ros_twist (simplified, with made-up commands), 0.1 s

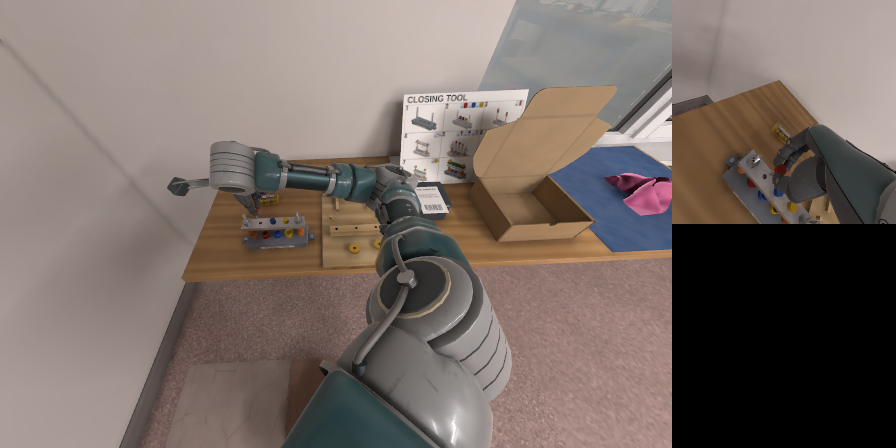R 507 -282 142, -1 0 -100, 81 -58 -1, 7, tips 16 35 124, 24 57 125, 6 58 125, -10 42 56, -22 41 51. Base. Head -54 50. Camera 86 -87 569, 39 -50 -77, -80 -59 -2

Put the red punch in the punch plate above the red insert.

twist: {linear: {x: -0.002, y: 0.006, z: -0.061}, angular: {x: 0.12, y: -0.03, z: 0.00}}
gripper: {position: 0.000}
thumb: {thumb_x: 0.000, thumb_y: 0.000, thumb_z: 0.000}
index: {index_x: 0.000, index_y: 0.000, index_z: 0.000}
middle: {middle_x: 0.000, middle_y: 0.000, middle_z: 0.000}
ring: {ring_x: 0.000, ring_y: 0.000, ring_z: 0.000}
little: {little_x: 0.000, little_y: 0.000, little_z: 0.000}
cmd_vel: {linear: {x: -0.002, y: 0.003}, angular: {z: 0.01}}
head: {pan: 0.00, tilt: 0.00}
